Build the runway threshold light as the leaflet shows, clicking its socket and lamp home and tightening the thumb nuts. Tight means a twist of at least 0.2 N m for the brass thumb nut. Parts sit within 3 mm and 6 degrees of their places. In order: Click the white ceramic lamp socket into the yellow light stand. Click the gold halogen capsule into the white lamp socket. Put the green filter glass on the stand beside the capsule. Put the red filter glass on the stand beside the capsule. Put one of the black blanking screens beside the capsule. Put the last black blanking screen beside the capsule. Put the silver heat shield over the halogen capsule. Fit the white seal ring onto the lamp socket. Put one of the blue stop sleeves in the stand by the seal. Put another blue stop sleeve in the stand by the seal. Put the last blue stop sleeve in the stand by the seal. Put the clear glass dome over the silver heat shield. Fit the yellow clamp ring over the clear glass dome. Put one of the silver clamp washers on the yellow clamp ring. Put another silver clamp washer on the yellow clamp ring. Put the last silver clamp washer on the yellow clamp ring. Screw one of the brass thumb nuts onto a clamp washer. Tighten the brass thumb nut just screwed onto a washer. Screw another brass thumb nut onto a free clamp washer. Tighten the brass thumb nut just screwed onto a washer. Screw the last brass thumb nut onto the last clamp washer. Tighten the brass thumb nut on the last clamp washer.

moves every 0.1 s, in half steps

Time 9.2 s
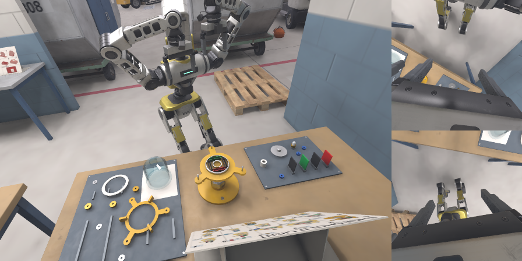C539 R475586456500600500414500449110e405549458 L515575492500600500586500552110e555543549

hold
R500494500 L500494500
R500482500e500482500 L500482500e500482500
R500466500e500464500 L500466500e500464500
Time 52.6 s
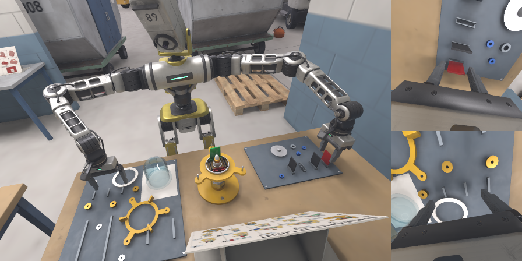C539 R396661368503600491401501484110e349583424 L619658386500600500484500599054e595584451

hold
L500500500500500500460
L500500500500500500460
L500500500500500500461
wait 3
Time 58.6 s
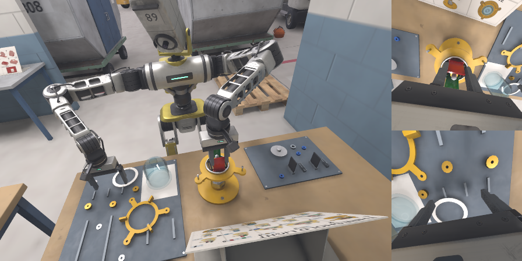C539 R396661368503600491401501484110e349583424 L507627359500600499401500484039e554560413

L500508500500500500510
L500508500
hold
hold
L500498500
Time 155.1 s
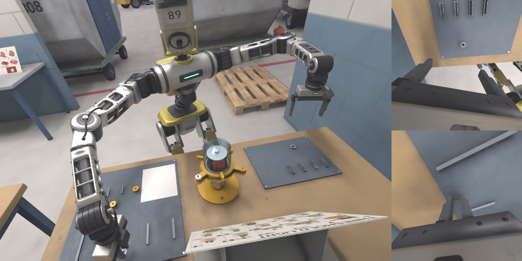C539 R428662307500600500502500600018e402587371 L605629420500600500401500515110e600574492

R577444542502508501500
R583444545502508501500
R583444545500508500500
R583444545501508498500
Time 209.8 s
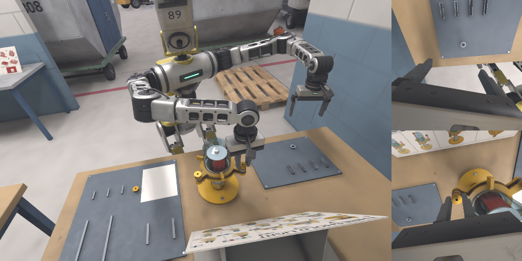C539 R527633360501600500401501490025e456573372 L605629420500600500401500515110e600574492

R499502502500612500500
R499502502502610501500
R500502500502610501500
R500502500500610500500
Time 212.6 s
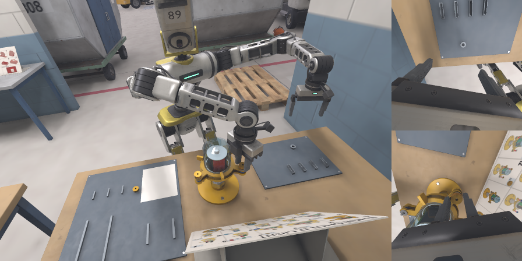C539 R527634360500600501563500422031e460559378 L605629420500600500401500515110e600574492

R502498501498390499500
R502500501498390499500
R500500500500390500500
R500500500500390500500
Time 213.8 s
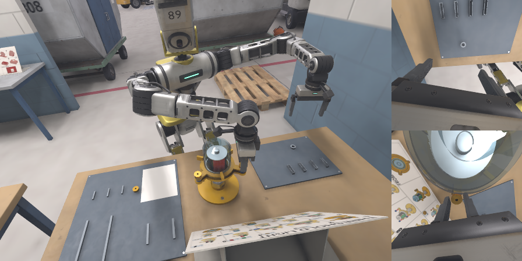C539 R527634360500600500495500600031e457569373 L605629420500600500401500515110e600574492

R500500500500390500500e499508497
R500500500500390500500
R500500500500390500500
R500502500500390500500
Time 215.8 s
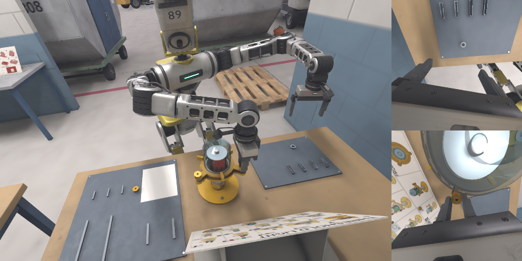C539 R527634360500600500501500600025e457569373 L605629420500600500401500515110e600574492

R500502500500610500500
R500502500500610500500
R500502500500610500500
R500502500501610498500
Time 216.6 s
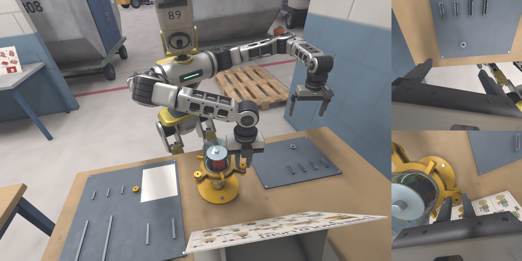C539 R527634360500600500599500489025e459563376 L605629420500600500401500515110e600574492

R500502500500610500500
R500502500500610500500
R500502500500610500500
R500502500500610500500
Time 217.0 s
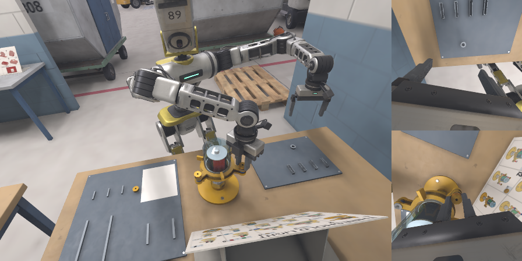C539 R527634360500600500559500419025e460560378 L605629420500600500401500515110e600574492

R500502500500602500500
R500502500500564500500
hold
R500502500500504500500
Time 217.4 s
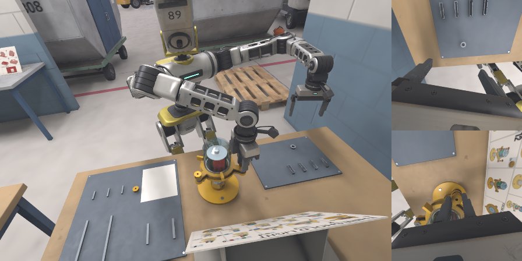C539 R527634360500600500523500403025e461558379 L605629420500600500401500515110e600574492

hold
hold
R500502500500452500510
R500502500500406500506
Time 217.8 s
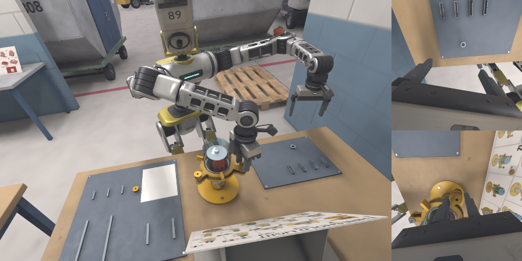C539 R527634360500600500545500411035e460558379 L605629420500600500401500515110e600574492

R500500500500390500500
R500498500500390500500e493510492
R500500500500390500500
R500500500500388500500
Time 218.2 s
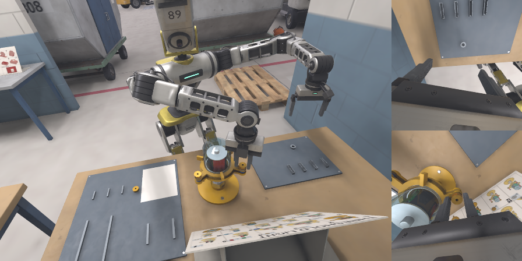C539 R527634360500600500597500474031e459562377 L605629420500600500401500515110e600574492

R500500500500388500500
R500500500500390500500
R500500500500390500500
R500500500500390500500
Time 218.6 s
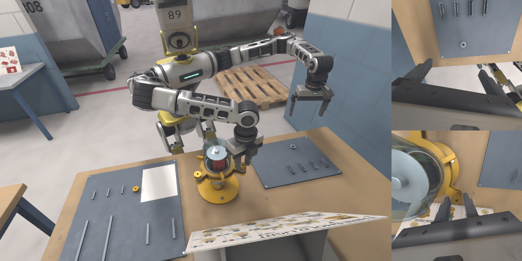C539 R527634360500600500584500555031e458565375 L605629420500600500401500515110e600574492

R500500500500390500500
R500500500500390500500
R500500500500390500500e497508497
R500500500500390500500
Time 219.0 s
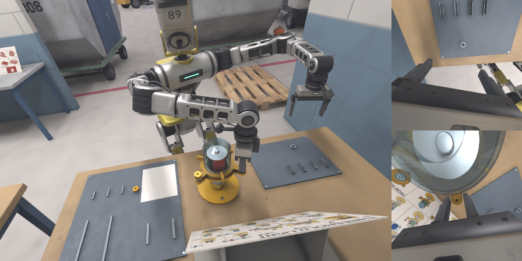C539 R527634360500600500516500599031e457568373 L605629420500600500401500515110e600574492

R500500500500390500500
R500502500500390500500
R500500500500390500500
R500500500500390500500
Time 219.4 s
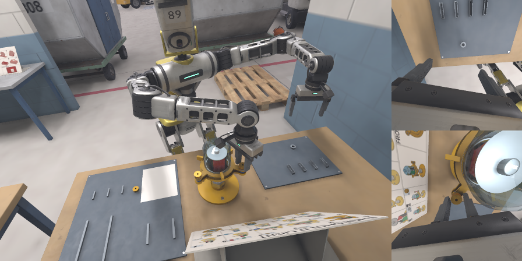C539 R527634360500600500437500578031e456571372 L605629420500600500401500515110e600574492

R500500500500390500500
R500500500502390501500e500504500
R501500498500390500500
R501500498500388500500
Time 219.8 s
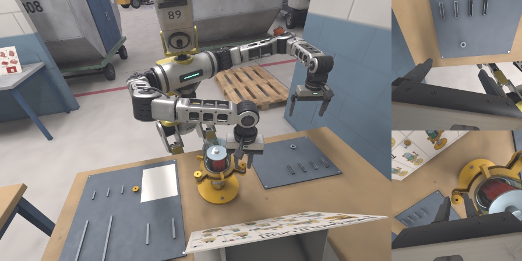C539 R527634360500600500400500506031e456573372 L605629420500600500401500515110e600574492

R500502500500388500500
R500500500500406500469
R499500502500482500500
R500500500500566500500
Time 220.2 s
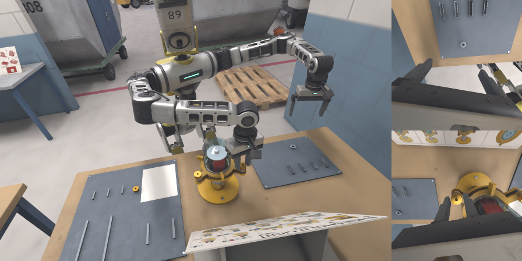C539 R527634360500600500405500470031e456575372 L605629420500600500401500515110e600574492

R500500500500604500500
R500500500500610500500e503486503
R502500501500610500500
R500500500500610500500
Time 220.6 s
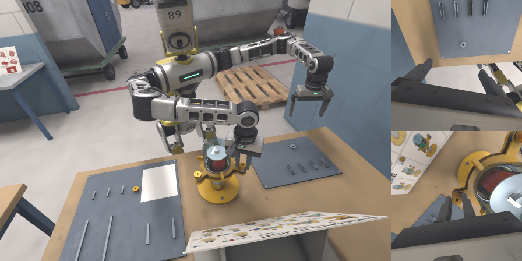C539 R527634360501600500414501551024e456572372 L605629420500600500401500515110e600574492

R500500500500610500500
R500500500500610500500
R500500500500610500500
R500500500502610501500e504484506
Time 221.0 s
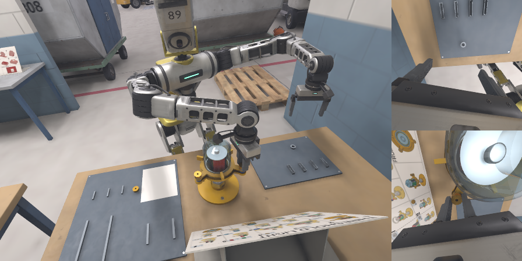C539 R527634360500600500479500598024e456571373 L605629420500600500401500515110e600574492

R500500500502612501500
R500500500500612500500
R500500500500610500500
R500500500500610500500
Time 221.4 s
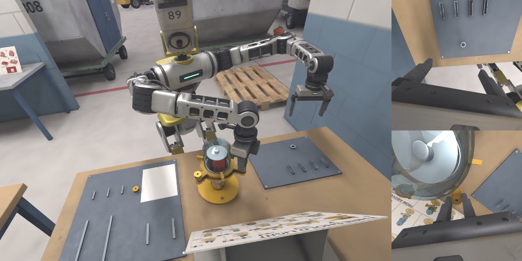C539 R527634360500600500559500581024e457567374 L605629420500600500401500515110e600574492

R500500500500610500500
R500500500500610500500
R500500500500610500500e505482509
R500500500500612500500
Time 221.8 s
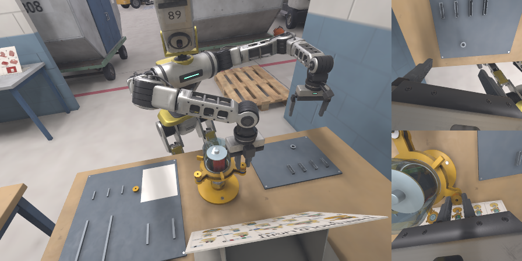C539 R527634360500600500599500510024e458565375 L605629420500600500401500515110e600574492

R500500500500612500500
R500500500500610500500
R500500500500610500500
R500500500500610500500
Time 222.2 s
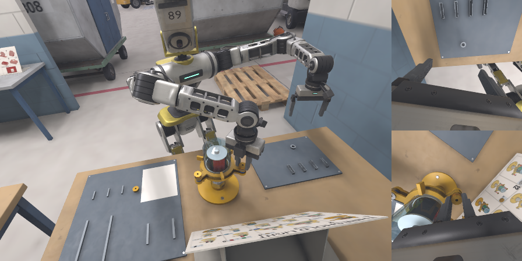C539 R527634360500600500574500433024e459561377 L605629420500600500401500515110e600574492

R500500500500610500500e508480512
R498500499500602500500
R498500499500564500500
R498500499500524500500
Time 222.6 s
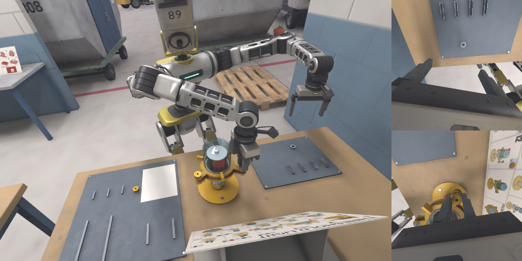C539 R527634360500600500523500403024e461558379 L605629420500600500401500515110e600574492

hold
hold
R500500500500452500510
R500500500500406500507
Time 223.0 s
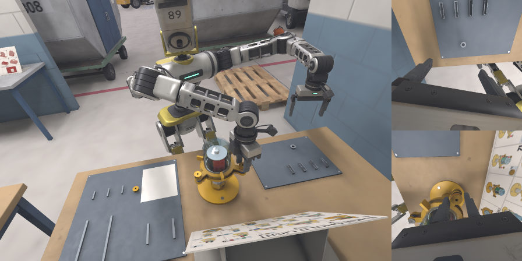C539 R527634360500600500546500411034e460559379 L605629420500600500401500515110e600574492

R500500500500390500500
R500500500500390500500
R499500502500390500500
R500500500500390500500
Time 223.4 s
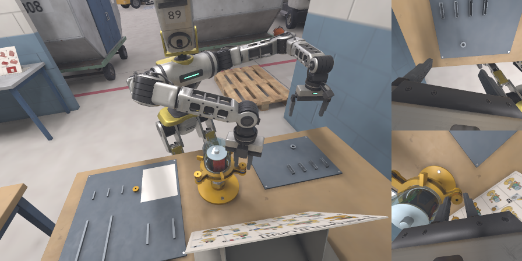C539 R527634360500600500597500474031e459563376 L605629420500600500401500515110e600574492

R500500500500390500500
R500500500500390500500e495510496
R500500500500390500500
R500498500500388500500
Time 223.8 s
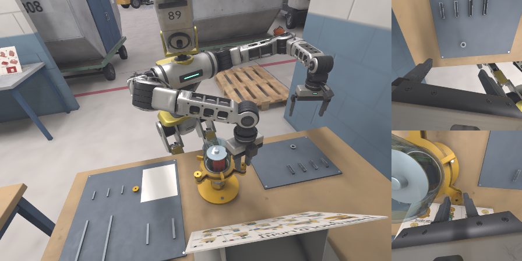C539 R527634360500600500584500554031e458566375 L605629420500600500401500515110e600574492

R500500500500388500500
R500500500500390500500
R500500500500390500500
R500500500500390500500
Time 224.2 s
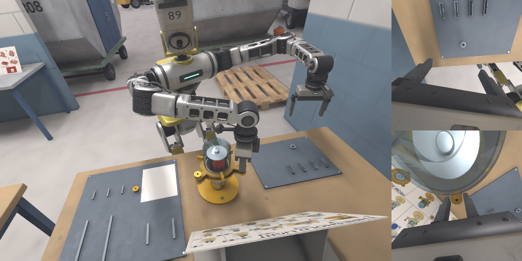C539 R527634360500600500516500599031e457569373 L605629420500600500401500515110e600574492

R500500500500390500500e499506497
R500500500500390500500
R500500500500390500500
R500500500500390500500
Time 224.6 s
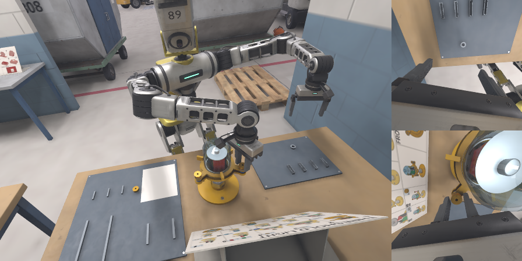C539 R527634360500600500437500578031e456571373 L605629420500600500401500515110e600574492

R500500500500390500500
R500500500500390500500
R500500500500390500500
R500500500500390500500
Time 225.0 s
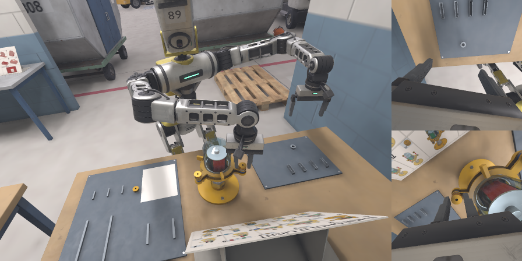C539 R527634360500600500400500506031e456574372 L605629420500600500401500515110e600574492

R500500500500390500500e500500500
R500500500500404500469
R500500500500482500500
R500502500500566500500
